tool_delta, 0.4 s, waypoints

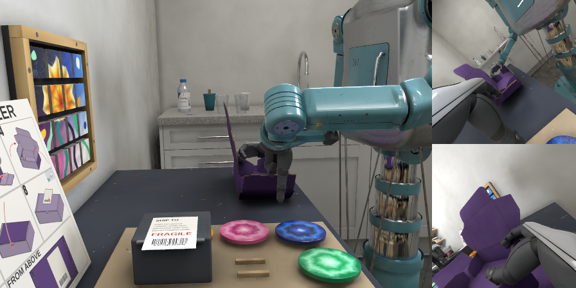R 119 258 1106, 2 16 -99, -99 -11 -4, 57, tips 21 13 124, 21 83 125, 8 86 125. L 124 228 744, -1 98 21, 2 21 -98, 60, tips 15 3 125, 15 -100 125, 6 -44 75. Base. Camera 322, 0 18 98, 100 2 0

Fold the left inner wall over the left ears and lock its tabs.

R490497502500501502502t494498500i500499500m496498500 L500468513500500500473t500480500i500518501m500500500 B500500500
